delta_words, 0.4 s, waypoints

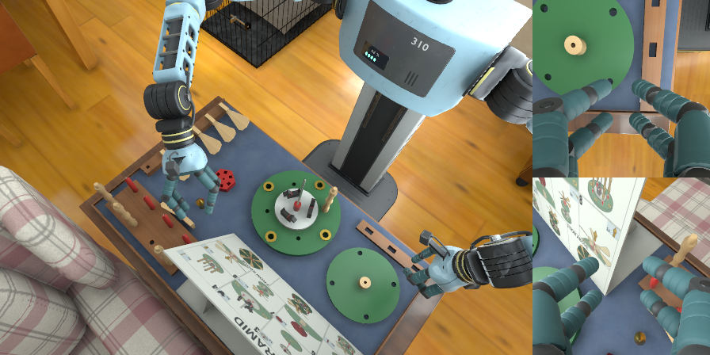R -127 689 264, 18 71 -68, -98 15 -11, 39, tips 19 -28 131, 19 27 131, -19 27 131, -19 -28 131. L 350 771 151, -21 97 12, 68 5 74, 17, tips 19 17 131, 19 -17 131, -19 -16 131, -19 16 131. Base. Camera 884, 2 90 44, 100 -3 0

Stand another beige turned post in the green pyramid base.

R left 75 down 5 near 60 tipnear 11 cw 4 tipleft 7 close 1t500501500i500500500m500500500r500500500 L left 1 close 1i500500500m500500500r500500500 B500500500
